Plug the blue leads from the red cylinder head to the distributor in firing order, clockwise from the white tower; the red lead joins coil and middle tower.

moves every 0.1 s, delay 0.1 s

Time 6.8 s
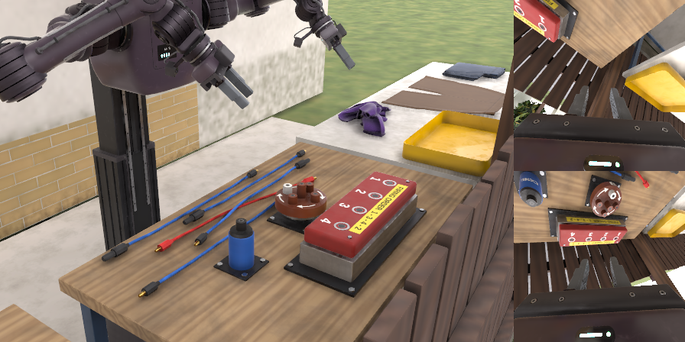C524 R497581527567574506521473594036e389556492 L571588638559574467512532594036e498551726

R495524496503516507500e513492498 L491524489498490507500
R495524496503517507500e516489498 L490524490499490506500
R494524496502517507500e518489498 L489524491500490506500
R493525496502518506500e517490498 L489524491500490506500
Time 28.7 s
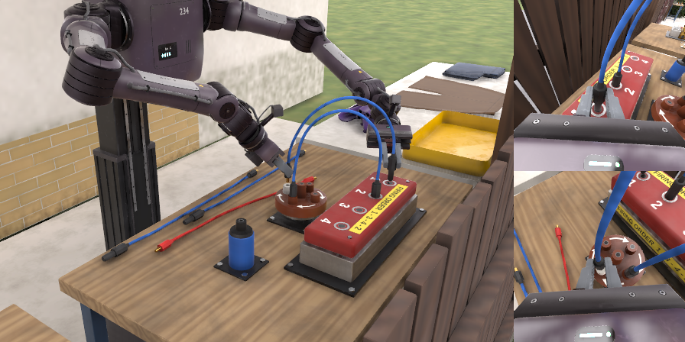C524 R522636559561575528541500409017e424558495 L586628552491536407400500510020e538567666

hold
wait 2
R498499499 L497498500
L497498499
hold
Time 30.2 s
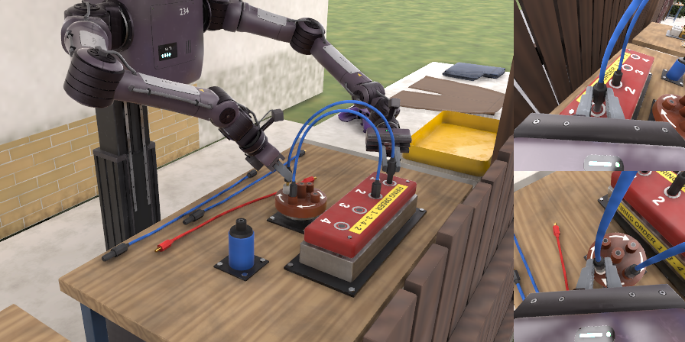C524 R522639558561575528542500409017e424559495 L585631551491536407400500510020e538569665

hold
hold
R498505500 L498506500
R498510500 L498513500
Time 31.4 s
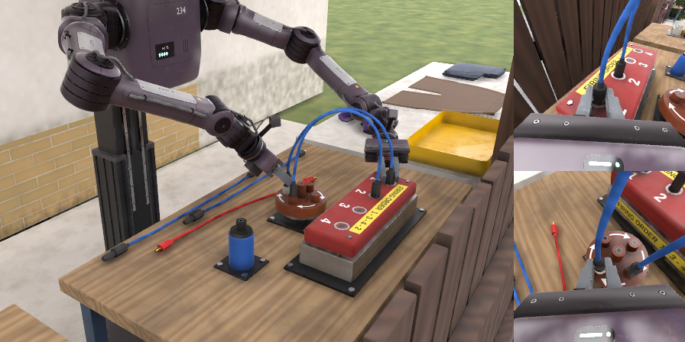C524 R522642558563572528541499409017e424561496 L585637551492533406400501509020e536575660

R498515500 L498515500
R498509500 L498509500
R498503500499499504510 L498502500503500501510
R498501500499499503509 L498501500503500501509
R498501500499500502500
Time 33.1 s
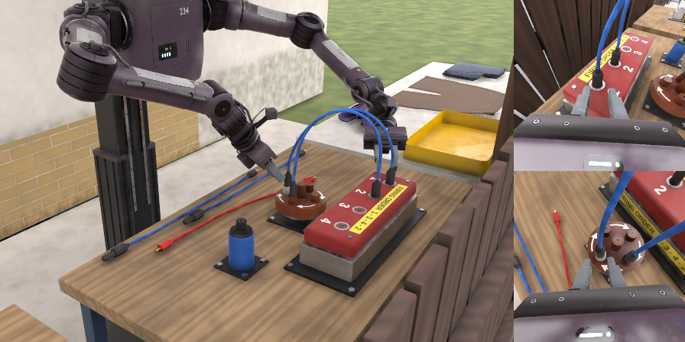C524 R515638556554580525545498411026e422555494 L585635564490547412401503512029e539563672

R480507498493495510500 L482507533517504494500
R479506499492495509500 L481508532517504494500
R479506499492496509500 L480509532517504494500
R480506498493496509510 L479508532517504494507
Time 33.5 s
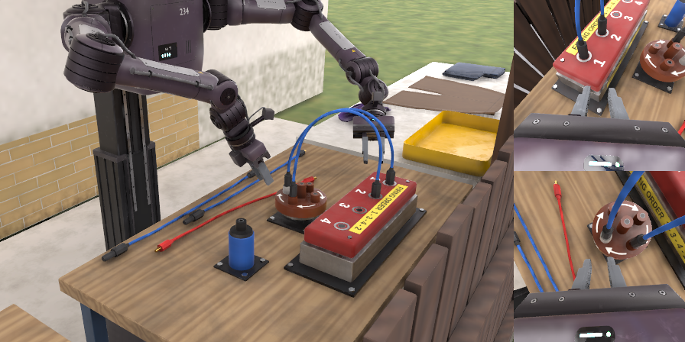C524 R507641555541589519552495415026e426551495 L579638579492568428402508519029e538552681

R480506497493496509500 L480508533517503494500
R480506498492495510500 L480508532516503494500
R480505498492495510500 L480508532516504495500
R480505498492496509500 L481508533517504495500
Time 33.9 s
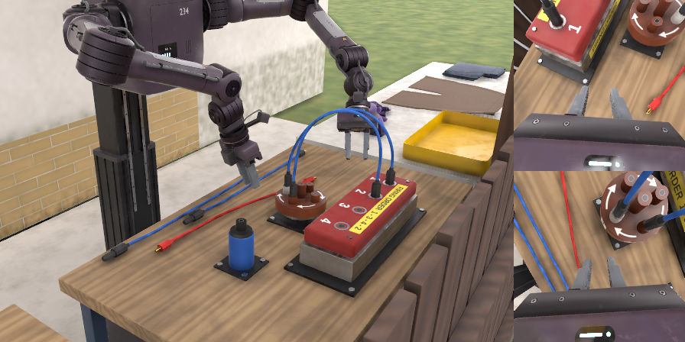C524 R498644554527596511558493419026e432549497 L570641593496585447404512526036e536546687

R479505498492496509500 L481507533517504494500
R479505498493496509500e518492510 L480507533517504494500
R480505497493496509500 L480506533517503494500e499503503
R480505497492495509500 L480506533517503494500
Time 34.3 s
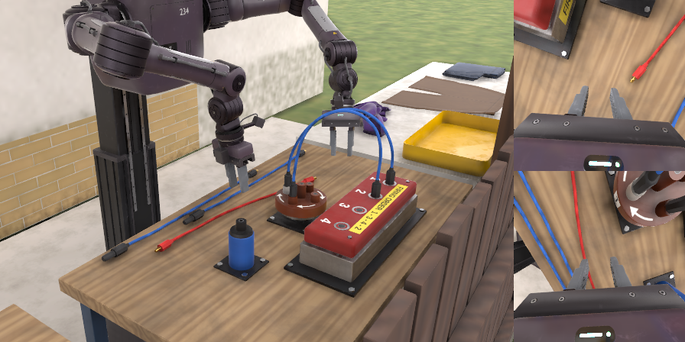C524 R490646553513599500564492424036e439546501 L562645608501596471407512535036e534543690

R480505498492495510500 L480506533517503494500
R480505498493496510500 L481506532517503494500e502505497
R480504498493496509500e519495514 L481506533517504494500e503507493
R479504498493495509500e521489518 L481505533517504494500e504501491
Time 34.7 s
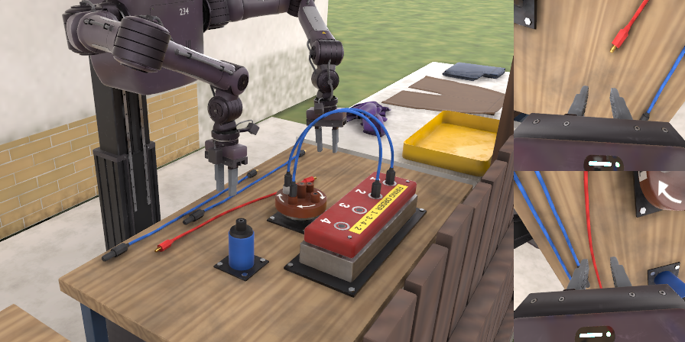C524 R481648552498599489571493430036e446545506 L554648623510599495410511542036e534545691

R479504498492495509500e522488521 L481504533517503494500e507499487
R480504497492496509500e522491522 L480505533517503495500e506500483
R480504497493496509500e519496521 L481505533517503494500e508498478
R480504497493496509500e518497521 L482504532516503494500e509500475
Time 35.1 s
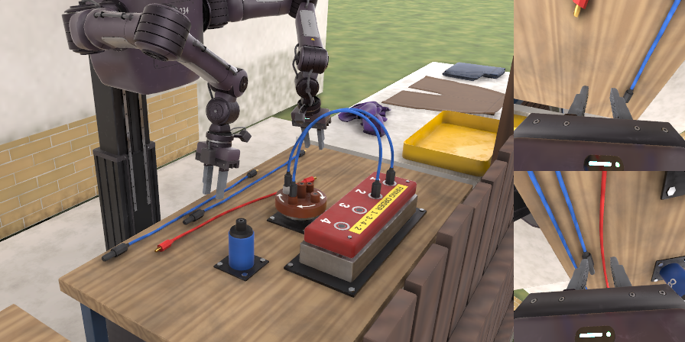C524 R473650551486596477576496435036e455540514 L546650638518596520413506549036e536546687

R482503497493496509500e519495525 L483503529515503495500
R484502498494496508500e517494524 L484503527514503495500e506504474
R488502500496497505500e512495518 L488502520510502496500e505500475
R492501499498499503500e507496512 L492500511506501498500e504497481
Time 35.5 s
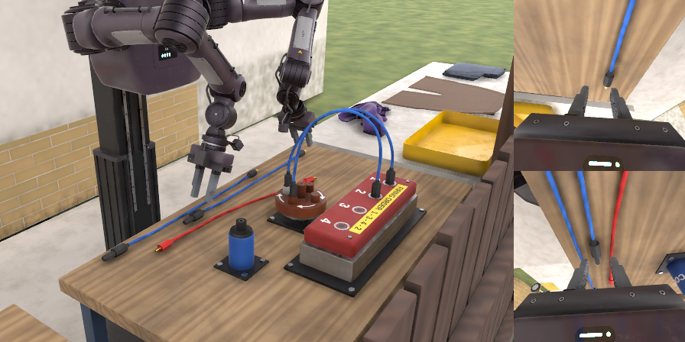C524 R465652550475591466580500441036e463538524 L539652651528587540416501554036e539546676

hold
R498500500500500500500 L498499501501500500500
hold
hold
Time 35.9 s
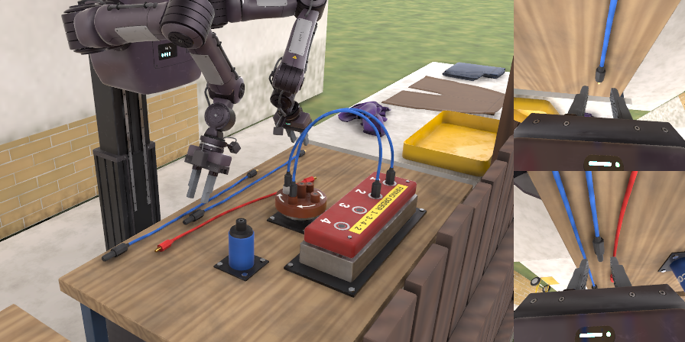C524 R463652550473589464581501441036e465537528 L537653654530585545417500555036e540546672

hold
hold
R498506498496499502500 L499504500503501497500e503503481
R497513497493499505500 L500511501507501495500e505508462
R497519497490499507500 L501518503510501493500e503514447
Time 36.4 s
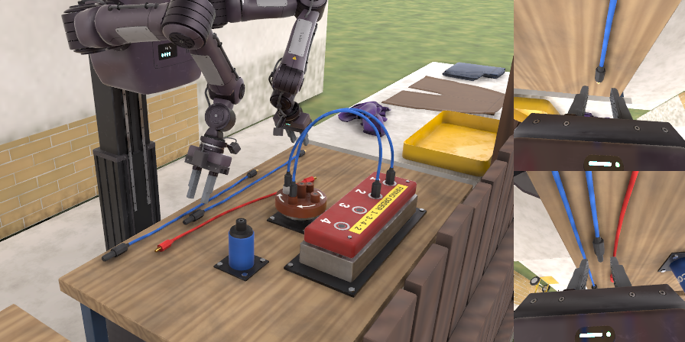C524 R463653550472588462581500442036e466539529 L537653655531583546417500556036e540546669

R497522497489499507500 L501521503512501492500e498521440
R498519498492499505500 L500518501509501494500e495521455
R498513499496500502500 L499512500504501497500e495515477
R498506501498500501500 L498506501501500498500
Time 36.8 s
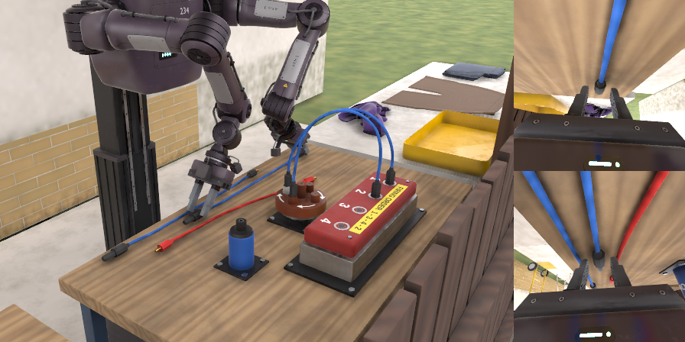C524 R463662548465579449582500443036e472550542 L538662655540572557418500557036e540554647

hold
L498499500500500500500
R499500499500500499464 L499499499500500500464
hold
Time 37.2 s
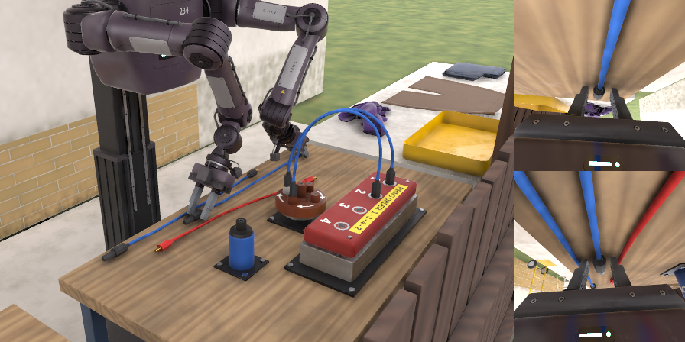C524 R463664549464577448582500443036e473552544 L538664656541571558418500557036e540556645

Le499498495
hold
hold
hold
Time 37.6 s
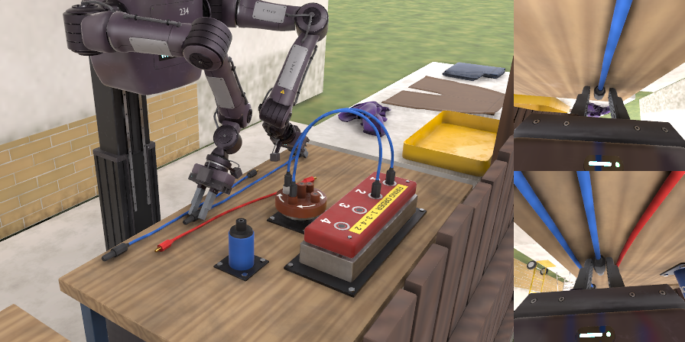C524 R463664549464578448582499443021e473552543 L538664655541571558418500557024e539555643

hold
hold
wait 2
R499497500502501499500 L499497500498500501500
R499494501503501496500 L498494499496499503500
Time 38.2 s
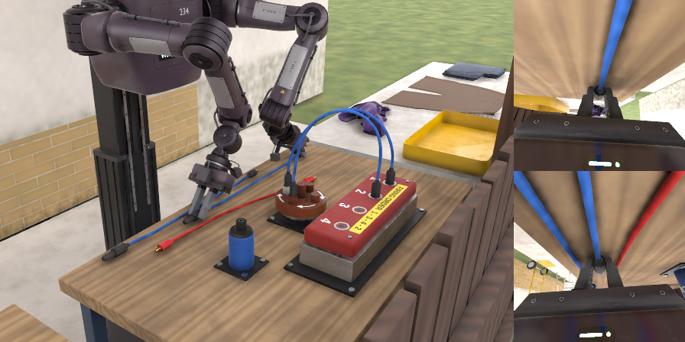C524 R463664549464578448582499443020e473552543 L538664655541571558418500557017e539555643

R500490502506502493500 L497490498492499505500
R501486503509504490500 L496486497489498506500
R505483501510504488500 L495483492486498507500
R510483499511504487500 L495483484484498508500
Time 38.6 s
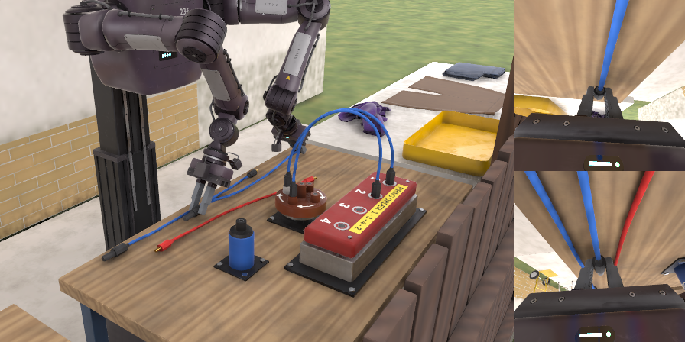C524 R463660549470585456580497440020e469545534 L538660655535579550417501555017e541547655

R519483493511505486500 L497485473484498508500e494487548
R528484485511505486500e466481460 L498487463484498508500e494496535
R534485480512504486500e458496454 L499488455485498508500e494502524
R537487476512504486500e455505457 L499489450485498508500
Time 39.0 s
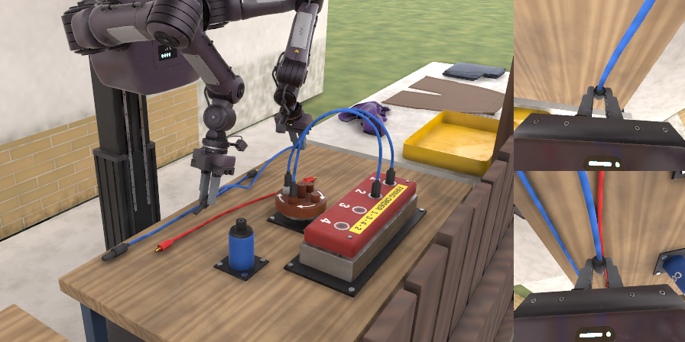C524 R472652546487595473574491433020e457535518 L536654644523593530415504552017e539540674

R537487474511505486500 L499489449485497508500
R537485476511505486500 L499488449484498508500e499505505
R538484478511504486500 L498489451484498509500e499512506
R539484478511504486500 L498489452484498509500e500508500
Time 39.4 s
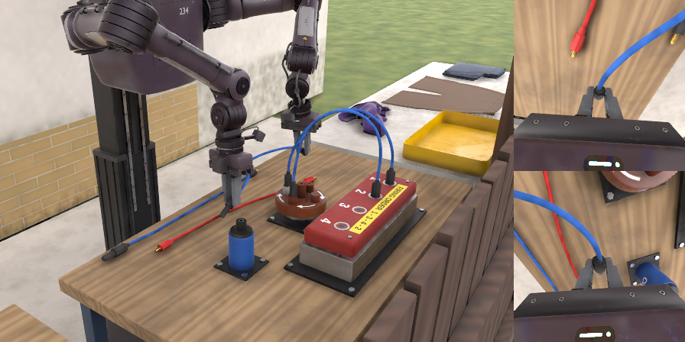C524 R489646536506599491567489427020e439535502 L537649621510599508413505548017e538542678

R539484477512505486500e476503488 L500488450484498508500e501503494
R538484475512505487500e482503491 L500487449484498508500e502502491
R538484475511505487500 L499488449485498508500
R538484476511505486500 L499488450485497508500
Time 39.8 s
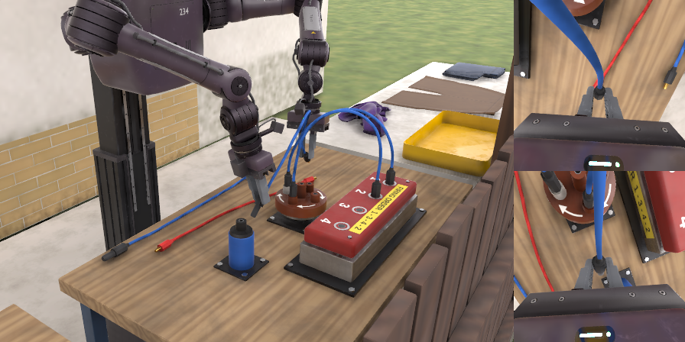C524 R507639525526596507560490420020e427536497 L537644599497599484410505544017e539544677

R538482477511504486500 L499486451484497508500
R537483477511504486500 L499486451484498507500
R538482477511505486500e503512500 L500486451484498507500
R538482476511505486500e506512501 L500486451484498508500e504509483
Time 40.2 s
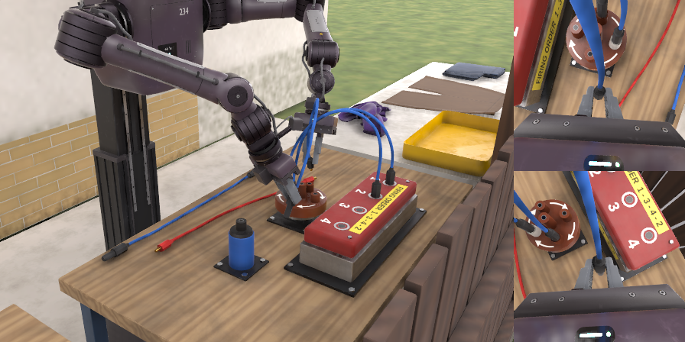C524 R525632514546586521552493415020e423541494 L537638576487591461408504540017e540547673

R537482477511505486500e509515502 L500486451485498508500e502509481
R535484477510505487500 L500488454486498508500e502514480
R529491481508504489500 L499494462487498506500e501514483
R521498487506503491500 L499500472490498504500e500514486
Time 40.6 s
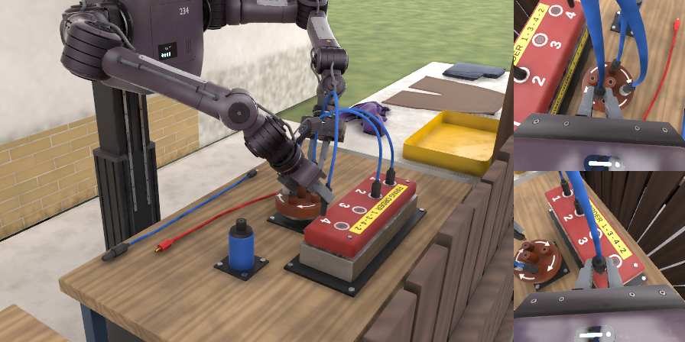C524 R542625504564571530545498411020e425547495 L538633554478578442407501537017e541552666

R512504494504502495500 L500505485494499502500
R504508499 L499509496498500501500
R500506501500500499500 L499507500
R499504501 L499504501
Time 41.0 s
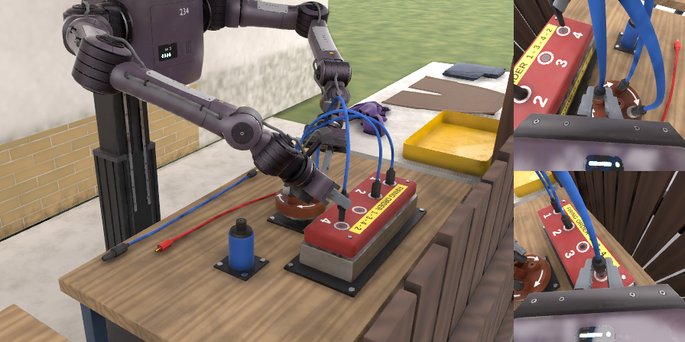C524 R548627500570563533542500409020e429553496 L538635546475571434406500535017e541556662

R499501500
hold
L499500501
hold
hold
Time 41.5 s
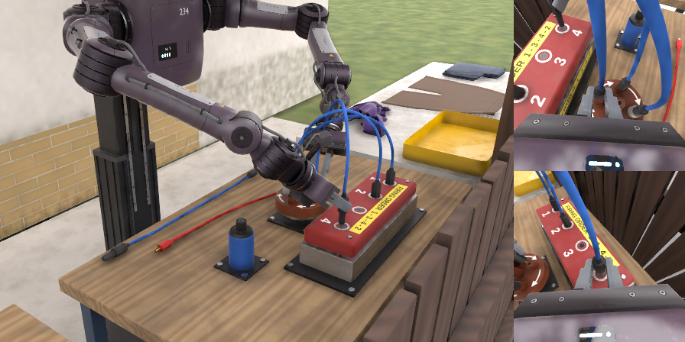C524 R548628499570563533542500409020e429554496 L538636546475571434406500535017e541557661

hold
R499499502
L500500502
R499499502
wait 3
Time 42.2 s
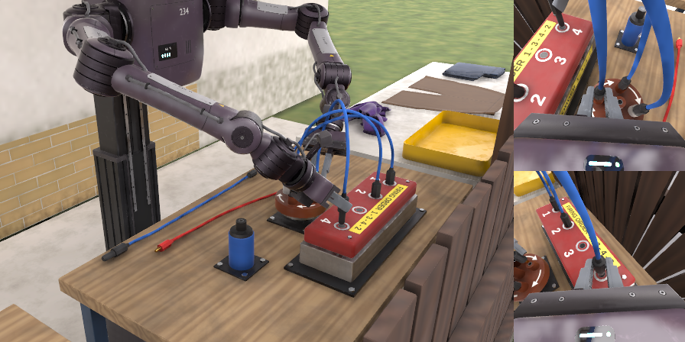C524 R548628500570563533542500409020e429554496 L538636546475571434406500535017e541557662

R499500500 L498500500
R500501500 L497501499
R500502501 L498503499
R499504501 L499504500
R498505501 L499505501
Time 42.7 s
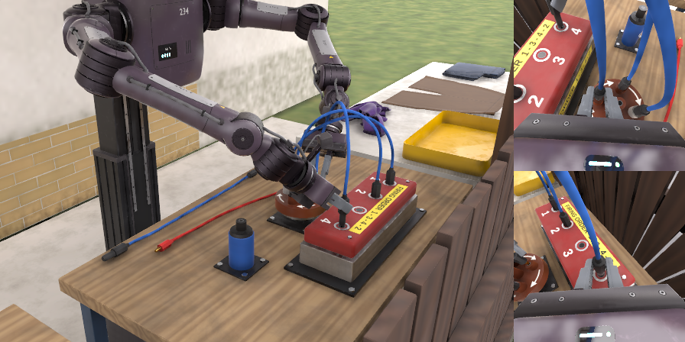C524 R549629500570563533542500409020e430554497 L538638546475571434406500535017e541558661

R499504501 L499504501
R499502501 L499502501
hold
hold
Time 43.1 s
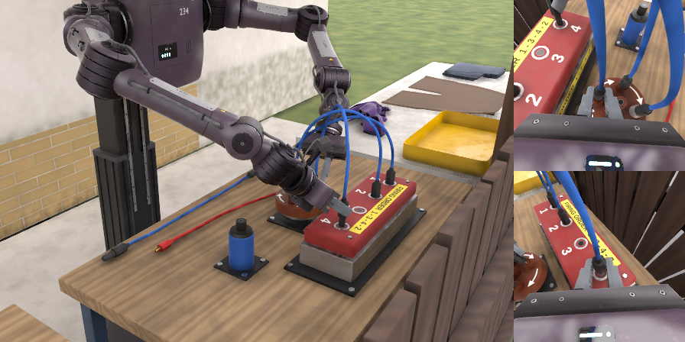C524 R549631500571563533542500409020e430555497 L538639546475571434406500535017e541559661

R499506501 L499505501
R499513501 L499509501
R499515501 L499512501
R499518501 L499513500
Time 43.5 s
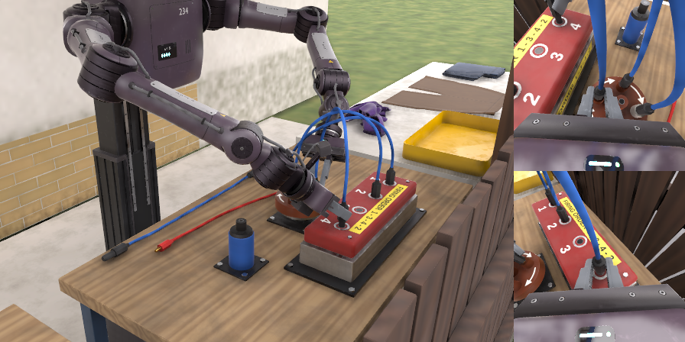C524 R549634500571563533542499409020e431557497 L538641546476571433406501535017e540559660

R499520501 L499516500
R499526501 L499516500
R499524501 L499516500
hold
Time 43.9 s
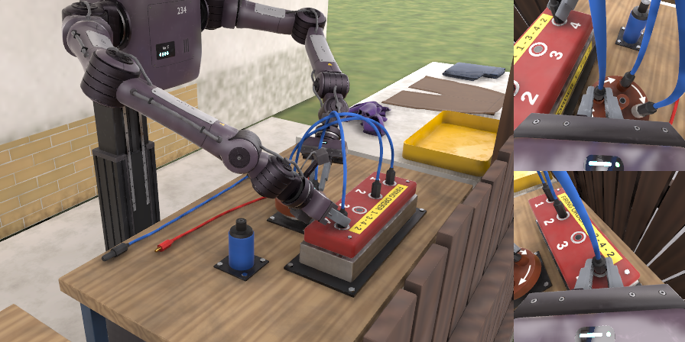C524 R549637500572561533542499409021e432561499 L538642546475569432406501535017e540561659

R499516501
hold
R499515501 L499515500
R499509501 L499509500
R499502501500500503510 L499502500503500500510
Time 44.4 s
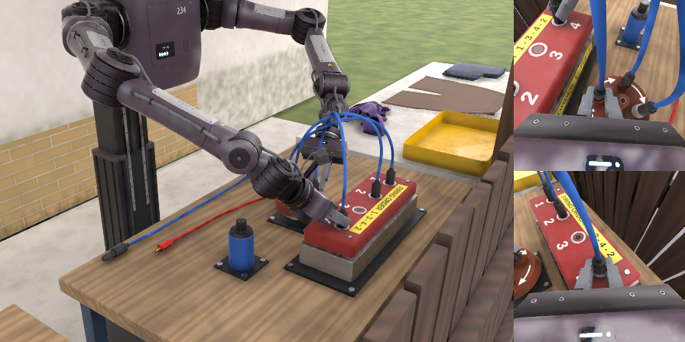C524 R549637500572561533542499409020e433561499 L538642546475569432406501535017e540561659

R499501501500500502509 L499501501502500500509
R499500501 L499500501
hold
hold
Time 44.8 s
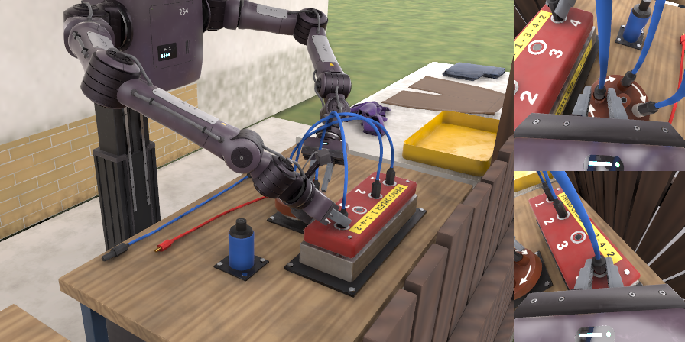C524 R549637499571562533542500409027e431560498 L538642546475571434406500535027e540561660

hold
R497498501
R496497500 L499497503
R493495498500500501500 L501495506
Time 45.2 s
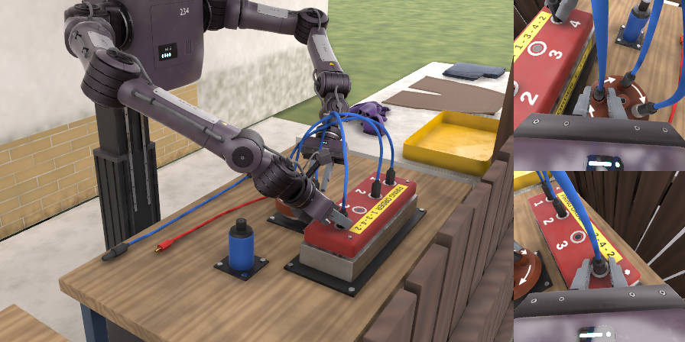C524 R549637500571563533542500409029e431560498 L538642546475571434406500535026e540560660

R484492496498499502500 L504489511502500499500
R474490495496498504500e487483493 L505485517504500497500e502484507
R462492496494497508500e483475493 L503483522507501495500
R452495497492496511500 L500486526511503494500
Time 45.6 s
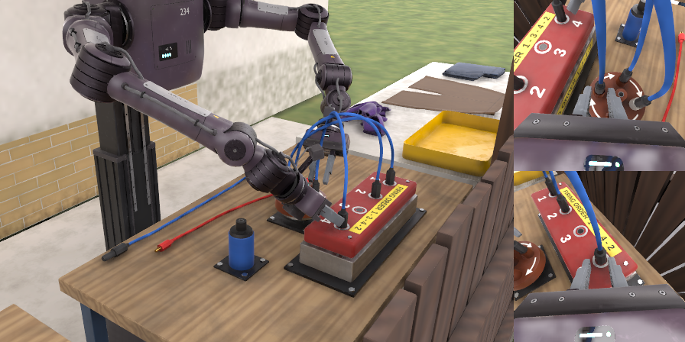C524 R542635498568566532544499410029e426555495 L540638550476573436406501535026e541556664

R447499497490495512500 L494493527513503494500
R444501497489495514500 L487502528514503493500
R443502498489495515500 L482508528514503493500
R443502498489494514507e478488498 L478510528514503493510
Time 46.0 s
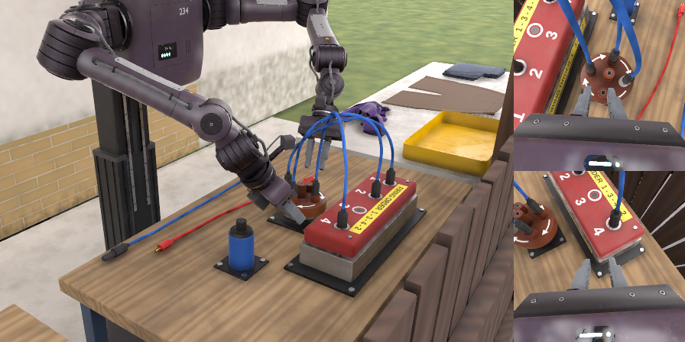C524 R520634496553581525550494414029e414544492 L537635562482586452408503539026e541548666

R443502498488494514500 L477511529514503492500
R443500498488494515500e482492500 L477510529514503492500
R443500498489495515500e481497500 L477511529514502493500
R443502499489495515500 L478510529514502493500e500493479
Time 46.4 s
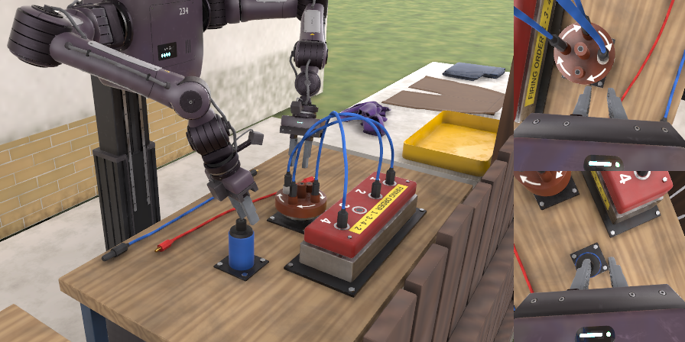C524 R495634495533594513559491419029e403539492 L527639574491595472410504544027e541545663

R444506503489494515500e486501501 L478510529514503493500e500493475
R446509507489494514500e488507500 L478510529514503493500
R448513511488495514500e494505500 L477510529514503493500
R449516514488495515500 L477509529514503493500
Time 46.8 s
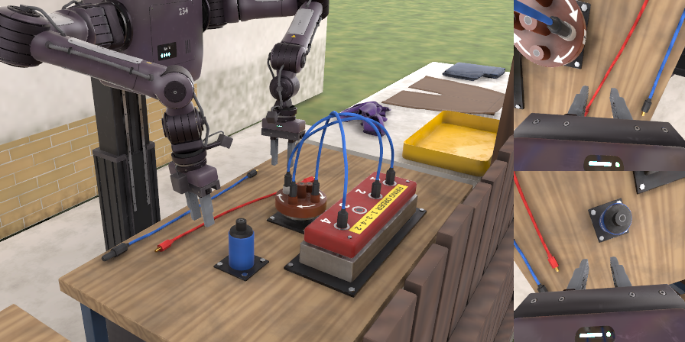C524 R471637495512599499567491426036e394540492 L518644587501600493413504549036e541542654

R450517516489495515500 L478509530514503492500
R450517517489495514500 L478509529514503492500e491500459
R450517516489494514500 L478509529514503493500e486493454
R451516516489494514500e526503498 L478508528514502493500e481489451
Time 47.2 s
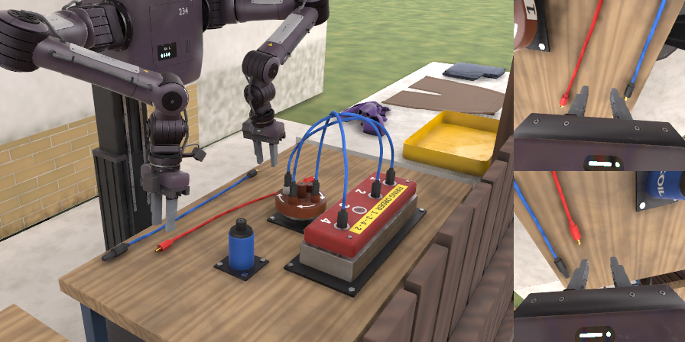C524 R448644502491598481574494433036e394541492 L508648599512598514415503553036e538543639

R454514515489495513500e534501499 L479507527513502493500e476491450
R460512514490496512500e535506500 L482506525512502494500e477498458
R471509511493497509500e529509501 L487504518509502496500e482502471
R482505507496498505500 L492503511505501498500e488502483
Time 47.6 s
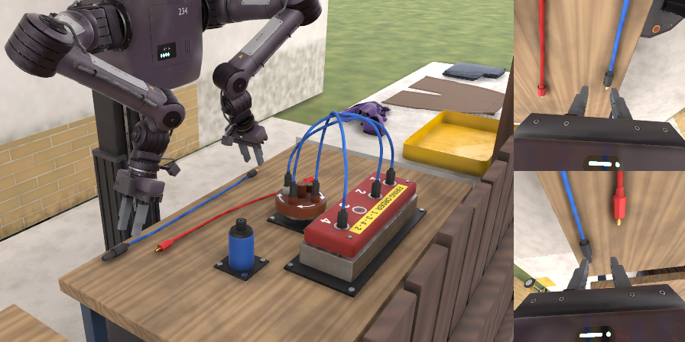C524 R428651507475590464580498440036e406543491 L499651610523592532418501557036e529540618

R492501504498500503500 L496501506e496500494
L498500503e499500499
R500500502500500500500 L500500502500500500500
hold
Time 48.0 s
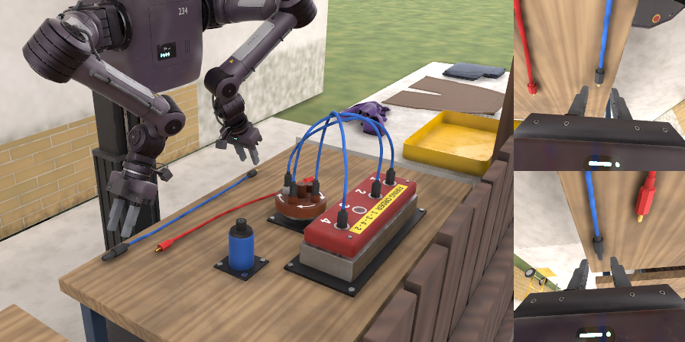C524 R423652509471587460581500441036e411545492 L497652613525590536418500557036e526540613

hold
R500499501
hold
hold
R501499501
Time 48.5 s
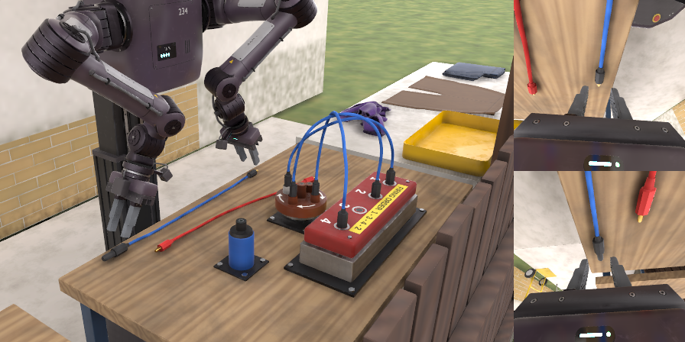C524 R423652509471587461581500441036e411545492 L497652613525590536418500557036e526540613

L500500501
hold
hold
R499505501497500502500 L500506503503500498500e491500488
R498511500493499505500 L502513505507500495500e480504475
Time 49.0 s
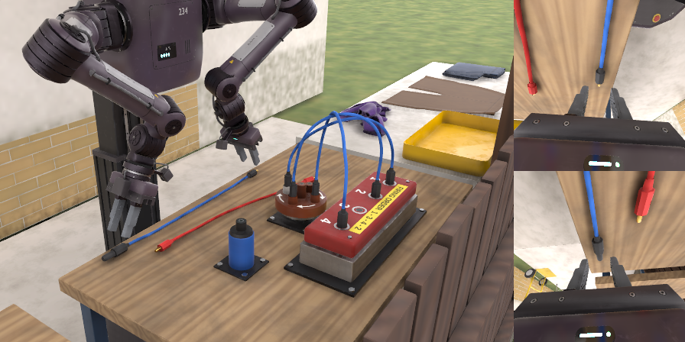C524 R424652509471587461581500441036e411545492 L497652613525590536418500557036e526540613

R497518499490499508500e557517515 L503519505510500493500e474519471
R498521499488499508500e565520523 L503522505512500492500e474530473
R500518500491499506500e548518522 L502519504508500494500e480526480
R499513502496500503500e525511514 L500513503504500496500
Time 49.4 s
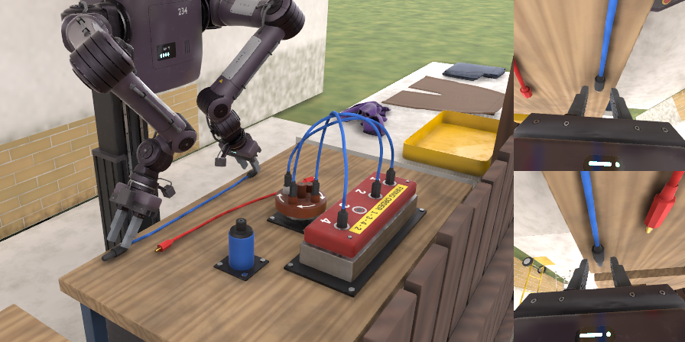C524 R423660508464578448582500442036e433553498 L498660615533581549418499557036e516548602

R498506502498500501500e511504506 L499506502
Re501503501
hold
R500500501500500500464 L500500501500500500464
